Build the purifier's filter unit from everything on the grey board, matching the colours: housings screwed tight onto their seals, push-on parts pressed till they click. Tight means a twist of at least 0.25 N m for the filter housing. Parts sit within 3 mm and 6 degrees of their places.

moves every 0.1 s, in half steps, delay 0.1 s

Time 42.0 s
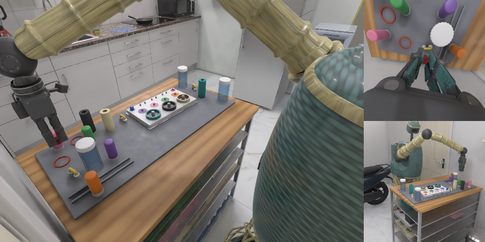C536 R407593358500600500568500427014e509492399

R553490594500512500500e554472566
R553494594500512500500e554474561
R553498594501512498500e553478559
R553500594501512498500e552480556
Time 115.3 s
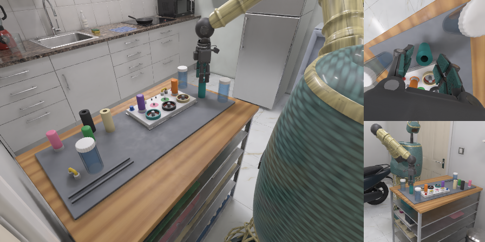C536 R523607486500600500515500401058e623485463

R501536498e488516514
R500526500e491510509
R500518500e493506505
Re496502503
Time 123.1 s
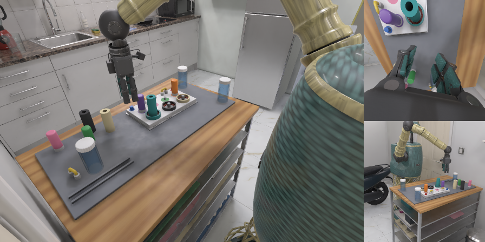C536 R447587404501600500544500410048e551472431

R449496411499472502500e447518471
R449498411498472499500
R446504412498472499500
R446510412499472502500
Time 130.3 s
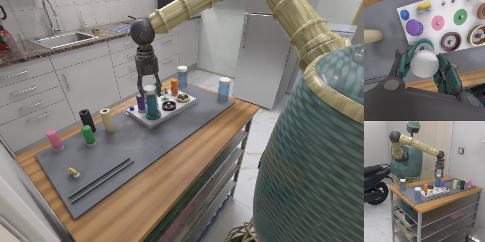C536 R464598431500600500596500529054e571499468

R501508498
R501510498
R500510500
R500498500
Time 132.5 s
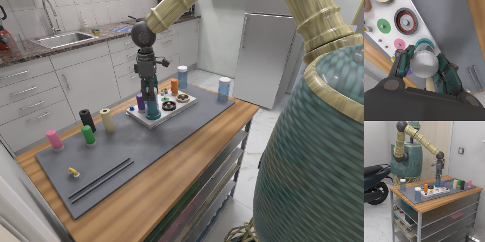C536 R464600431499600500482500402054e563473441

R499498497496600498500e475468434
R499498497498602499500
R501498498497600501500e475472431
R499498497499602502500
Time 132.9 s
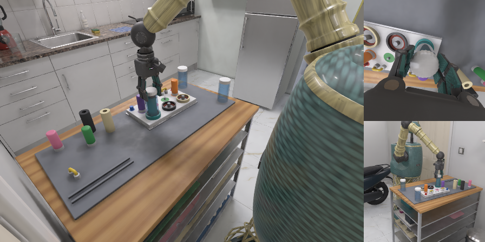C536 R464600431500600499419500442054e557465425

R499498497500602500500e470478422
R499498497500600500500
R499498497500600500500
R499498497500600500500
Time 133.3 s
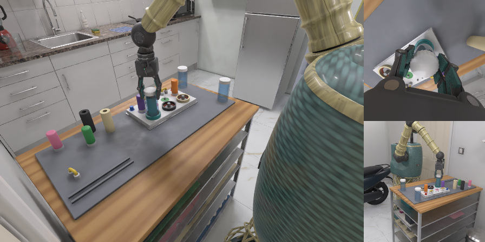C536 R464600431499600499401500515054e550461409

R499498497501600498500e463494414
R499498497501600498500
R499498497501594498500
R499498497501560498500
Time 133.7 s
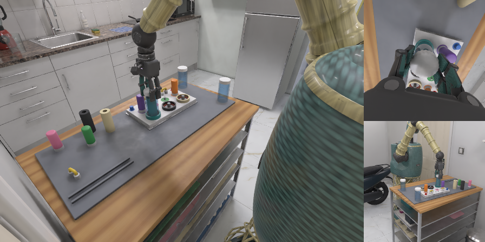C536 R464600431499600499438500579054e542459391

hold
hold
hold
R500498500501498498512
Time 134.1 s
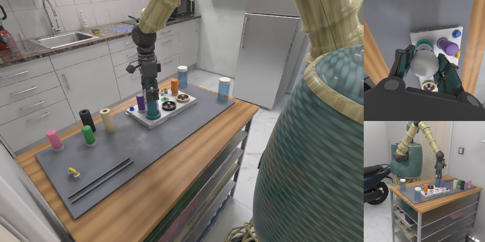C536 R464600431499600500462500592054e539460384

R500498500500494500500
R501500498500484500500e509498518
R502500501501450498500
R502500501501414498500
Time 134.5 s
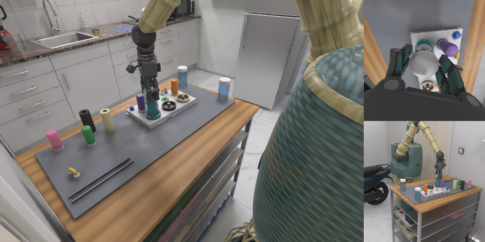C536 R464600431499600500457500590066e540460386

R500500500500398500500e539498587
R500500500500396500500
R500500500500394500500e539510592
R500500500500394500500
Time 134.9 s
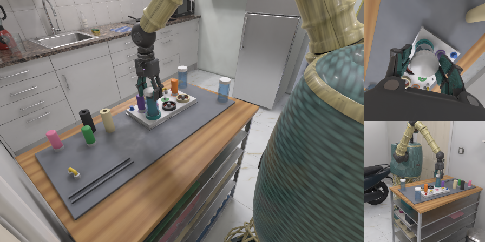C536 R464600431500600499408500540066e547460402

R500500500500398500500
R500500500500396500500e535524585
R501500498500394500500
R500500500500396500500e533534584
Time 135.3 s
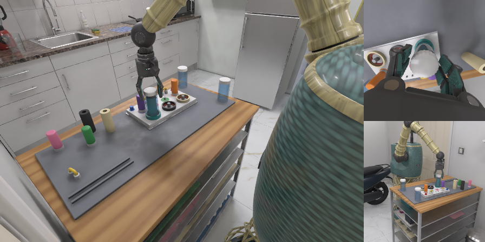C536 R464600431500600499408500462066e555464421

R500500500500396500500
R500500500500396500500
R501500498500396500500e525544574
R501500498500396500500
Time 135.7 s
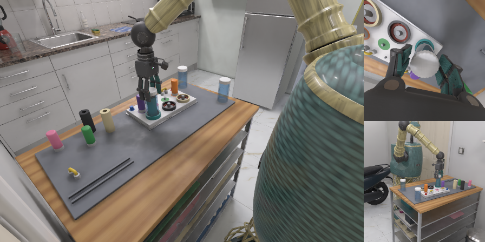C536 R464600432500600499463500407066e561472438

R500500500500394500500
R498502499500396500500e518550561
R499500497500396500500
R500500500500396500500
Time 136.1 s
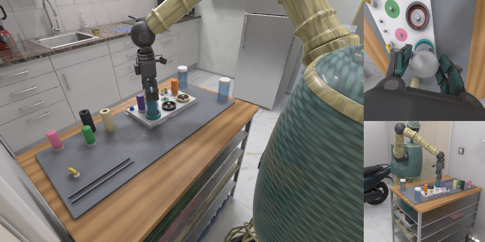C536 R464600431500600500541500409066e566482452

R500500500500396500500e513548549
R501502498500396500500
R500502500500396500500e510546541
R498500499500394500500
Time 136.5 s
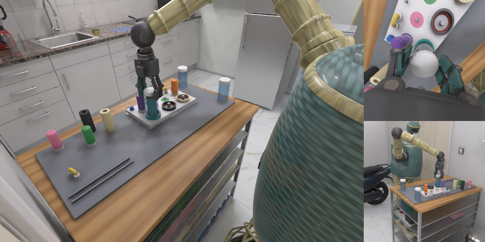C536 R464600431500600500593500465066e569492462

R499500497500394500500e508544533
R501500498500394500500
R500500500500396500500e508540529
R500500500500404500481
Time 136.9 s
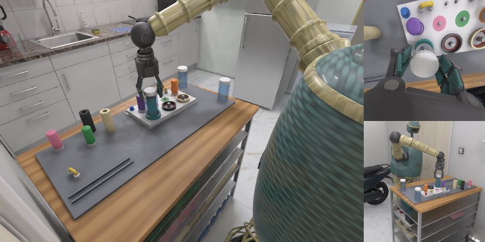C536 R464600431500600500590500543066e571501469

R501500498500444500500
R499500497500494500500
R501500498500546500500e500486491
R501500498500586500500
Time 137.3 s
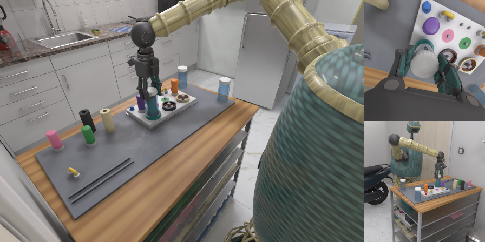C536 R464600431500600500565500576055e571506472

R501500498500604500500e497464476
R501500498500608500490
R501500498500606500500e493460470
R501500498500606500500
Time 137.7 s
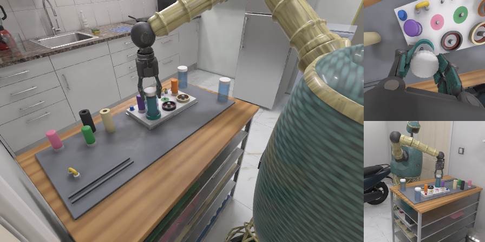C536 R464600431500600500599500515055e570498467

R501500498500606500500e491456464
R501500498500606500500
R500500500500606500500
R501500498501604498500e484454452
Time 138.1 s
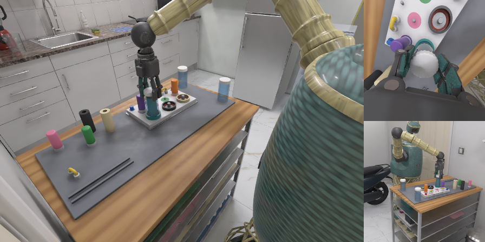C536 R464600431500600499579500439055e568489460

R499500497501604498500
R500500500498604499500
R500500500498604499500e480456443
R498500499499604497500
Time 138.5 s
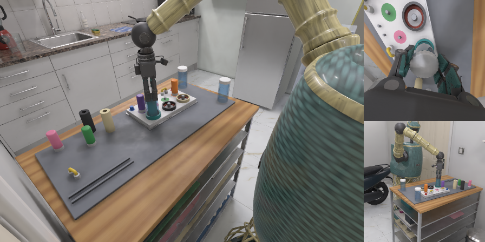C536 R464601431500600499512499401055e565478448

R498500499499606497500e476458432
R498500499500606500500
R500500500500606500500e474462424
R500500500500604500500
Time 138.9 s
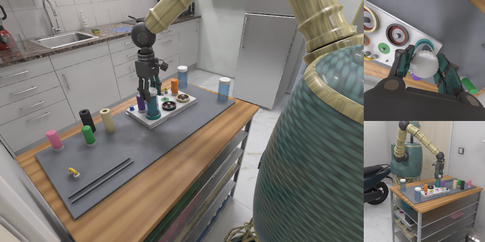C536 R464601431500600499437499422055e560469433

R500500500501604498500e468468417
R500500500501604498500
R500500500501604498500e462476411
R500500500501604498500
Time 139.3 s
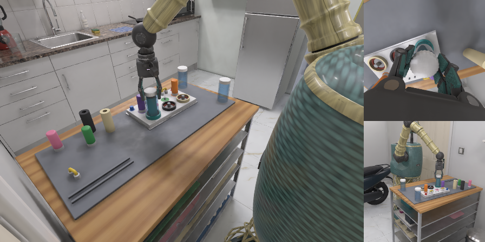C536 R464601431499600498400499490055e553463417

R500500500501606498500e460486408
R500498500502604496500
R500498500502604496500e457498408
R500498500499598497500
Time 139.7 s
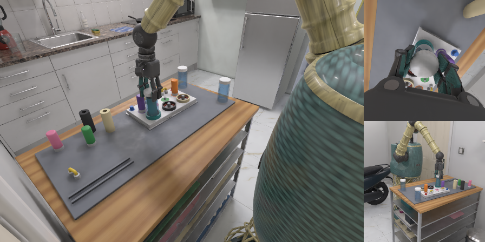C536 R464601431498600499424499564055e545459398

R500498500499560497500
hold
R500498500501502498500
R500498500500500500500
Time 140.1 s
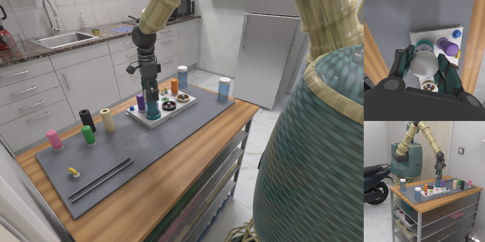C536 R464601431499600500461500592055e540460386

hold
R500498500500498500511
R500498500500496500500
R500498500500486500500
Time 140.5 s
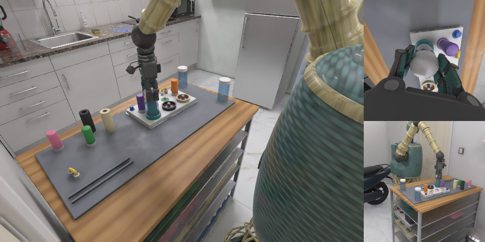C536 R464601431499600500461500592059e539460386

R501500498500450500500
R501502498500414500500
R502502501500398500500e538502589
R502500501500396500500
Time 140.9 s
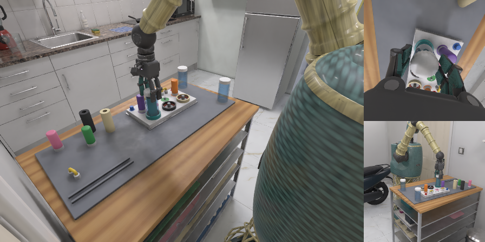C536 R464601431499600500424499565066e543459394

R498498499500394500500
R499498497500394500500e536518588
R501500498500396500500
R502500501500396500500e534528587
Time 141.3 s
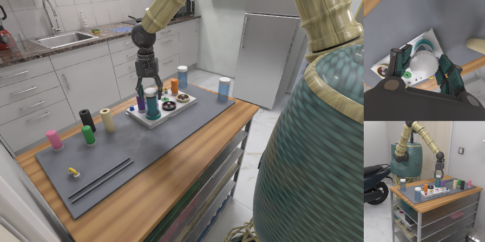C536 R464601431500600499400499491066e552462413

R500500500500396500500
R498500499502396501500e530536583
R500500500502396501500
R501502498500396500500
